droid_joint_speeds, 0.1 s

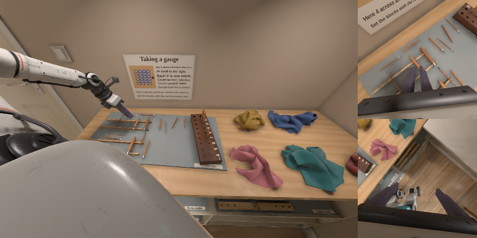R joints 6 114 34 134 -50 92 -109, 274 -280 331, 15 4 -99, -29 -95 -8, 128. L joints 25 115 -64 92 -43 38 -31, 334 633 101, 39 -7 -92, 12 -99 12, 16. Torso joints 388. Base. Head 42 41. Camera 132 57 545, 56 51 -66, 67 -74 0

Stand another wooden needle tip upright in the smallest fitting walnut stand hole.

[0.01, -0.01, 0.00, 0.00, 0.00, 0.01, 0.00, 0.00, -0.09, 0.17, -0.24, -0.01, 0.09, -0.25, 0.32, 0.88, 0.000, 0.000, 0.000, 0.00, 0.00, 0.00]
